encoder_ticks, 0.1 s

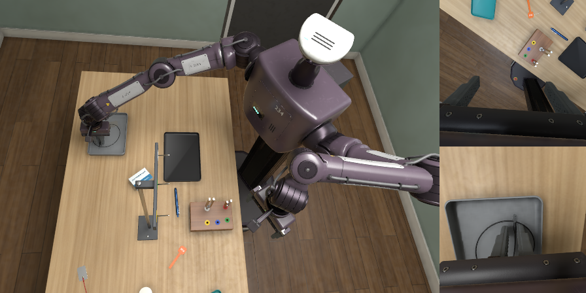R joints 73 25 -137 21 -39 44 53, 615 -418 33, 6 12 -99, 88 -48 0, 14. L joints -1 139 29 125 -73 52 147, 360 260 477, 0 0 -100, 0 -100 0, 110. Torso joints 785. Base. Camera 680 276 1298, -37 -28 -89, -81 56 16
2876,2331,494,2289,1607,2547,2653,14,2039,3627,2381,3469,1218,2645,3723,110,785,0,0,2048

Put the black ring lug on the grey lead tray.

2957,2399,563,2412,1510,2466,2585,14,2040,3626,2381,3470,1217,2645,3723,110,785,0,0,2048
